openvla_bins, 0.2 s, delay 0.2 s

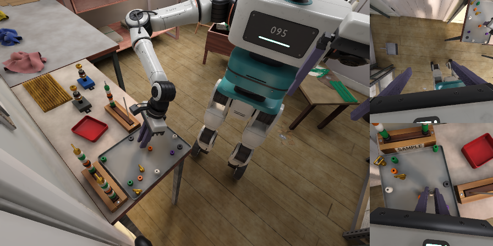R -171 77 730, -41 68 61, -44 -73 52, 19. L 316 -51 416, -8 61 79, -87 -43 25, 128. Base. Camera 667, 8 -61 -79

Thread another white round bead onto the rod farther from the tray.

127 90 127 128 125 125 32 128 128 128 128 128 128 255 128 128 128
